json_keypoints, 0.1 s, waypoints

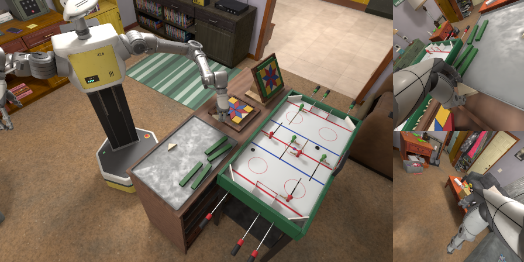R 376 -367 437, -1 0 -100, 91 -42 0, 104, tips 9 -10 133, 25 112 135, 7 113 135, -11 113 131. L 507 549 100, -6 1 -100, -97 25 6, 33, tips 14 -25 134, 26 -76 136, 6 -73 135, -11 -45 61. Base. Camera 1293 -21 1129, -56 30 -77, 46 89 0
{"right": {"points": [376.4, -367.4, 557.0, 319.6, -341.4, 437.2, 431.9, -393.4, 436.7], "thumb": [8.8, -10.0, 133.1], "index": [24.9, 112.3, 134.9], "middle": [6.5, 112.7, 135.3], "ring": [-11.4, 113.1, 131.3]}, "left": {"points": [514.0, 548.0, 219.3, 481.0, 555.8, 101.2, 532.4, 542.5, 97.9], "thumb": [14.4, -25.5, 134.2], "index": [25.6, -76.2, 135.8], "middle": [6.3, -73.5, 134.7], "ring": [-11.3, -45.5, 61.5]}, "base": [0.0, 0.0, 0.000]}

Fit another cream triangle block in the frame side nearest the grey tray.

{"right": {"points": [376.2, -367.6, 556.9, 319.4, -341.6, 437.2, 431.7, -393.5, 436.6]}, "left": {"points": [504.2, 594.2, 201.2, 479.3, 600.6, 82.4, 516.2, 591.2, 80.3], "thumb": [14.4, -33.5, 132.3], "index": [25.0, -71.4, 135.2], "middle": [6.3, -72.2, 134.7], "ring": [-11.3, -45.5, 61.4]}, "base": [-0.1, -0.3, 0.000]}
